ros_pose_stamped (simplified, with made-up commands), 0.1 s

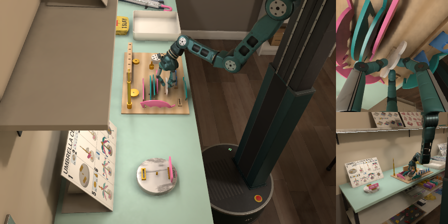R 391 -277 60, 5 19 -98, -96 26 0, 22, tips 0 -20 153, 17 10 152, -16 9 152. Base. Camera 881 903 1183, -27 -64 -72, -94 32 7
pose: {position: {x: 0.3908, y: -0.2774, z: 0.0598}, orientation: {x: -0.604, y: 0.791, z: 0.061, w: 0.079}}
gripper: {position: 0.0219}
thumb: {thumb_x: 0.0000, thumb_y: -0.0195, thumb_z: 0.1526}
index: {index_x: 0.0166, index_y: 0.0096, index_z: 0.1521}
middle: {middle_x: -0.0164, middle_y: 0.0095, middle_z: 0.1522}
base: {forward: 0.0000, left: 0.0000, turn_left: 0.000}

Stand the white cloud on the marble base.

pose: {position: {x: 0.3911, y: -0.2771, z: 0.0582}, orientation: {x: -0.604, y: 0.791, z: 0.060, w: 0.079}}
gripper: {position: 0.0220}
index: {index_x: 0.0168, index_y: 0.0093, index_z: 0.1522}
middle: {middle_x: -0.0164, middle_y: 0.0101, middle_z: 0.1523}
